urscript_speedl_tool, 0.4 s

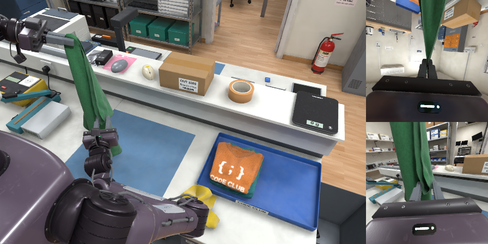R -305 665 664, -14 0 99, 99 0 14, 27. L -345 371 706, 95 28 11, -12 0 99, 3. Base. Camera 975, -1 72 70, 100 1 0

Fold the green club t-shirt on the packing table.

speedl(in_tool([0.000, 0.000, 0.000, 0.00, 0.00, 0.00]), a=5) # right
rq_move(215) # right
speedl(in_tool([0.000, 0.000, 0.000, 0.00, 0.00, 0.00]), a=5) # left
rq_move(243) # left
set_base([0.000, 0.000, 0.000])
